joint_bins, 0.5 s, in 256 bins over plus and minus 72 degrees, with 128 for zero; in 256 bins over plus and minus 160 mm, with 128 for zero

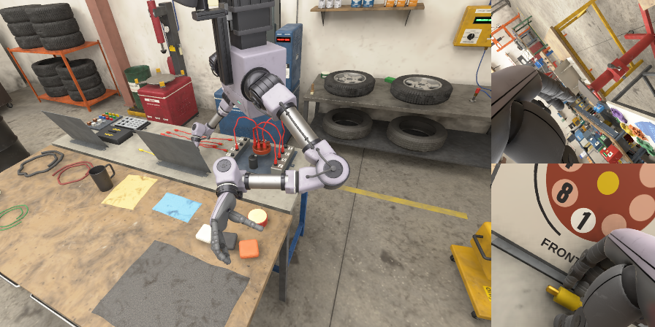R joints -26 35 62 -64 44 69, 249 -407 20, 6 15 -99, 79 60 14, 29, tips 15 25 124, 22 69 126, 5 69 126, -11 40 66, -27 38 59. L joints -27 62 131 -18 -101 0, 318 585 446, -25 95 -18, -93 -19 30, 96, tips 15 12 123, 26 -105 124, 5 -106 125, -16 -106 122, -40 -102 103. Torso joints 693. Base. Camera 439 971 1019, -29 -74 -61, -90 42 -8

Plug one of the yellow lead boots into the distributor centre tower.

128 128 128 128 128 128 45 128 133 128 128 125 128 128 128 127 128 128 128 128 128 128 128 128 128 128 128 128 255 128 128 128 128 128 128 128 128 128 128 128 128 128 128 128 128 128 128 128
